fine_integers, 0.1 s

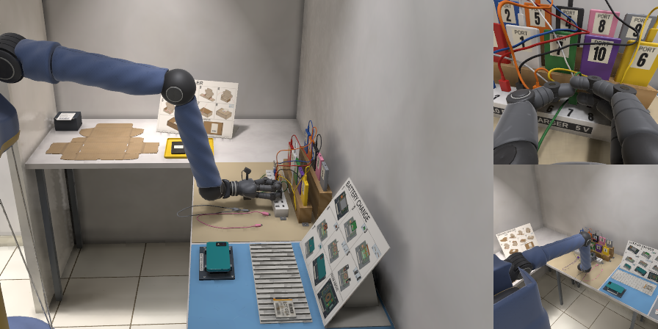R 323 -1154 70, 31 -95 -4, -95 -31 6, 0, tips 0 -12 159, 15 0 158, -15 13 161. Base. Camera -1539 -1181 1012, 91 8 -42, 10 -99 3
32331,-115368,6955,14848,-10170,13713,0,0,-1217,15949,1517,-9,15824,-1517,1278,16067,0,0,0

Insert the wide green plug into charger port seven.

32314,-115369,6985,14906,-10144,13660,0,0,-432,15449,1517,-213,15733,-1517,478,15667,-2,-4,-4
